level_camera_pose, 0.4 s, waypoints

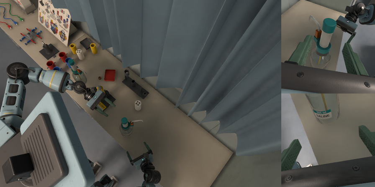R -16 1199 183, -41 50 76, 88 0 47, 110. L -167 1005 366, 79 34 -51, -54 0 -84, 58. Base. Camera 1282, 1 91 42, 100 -1 0
R496800296459550576588500547110 L458751342579534449446500416058 B500500500

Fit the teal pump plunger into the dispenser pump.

hold
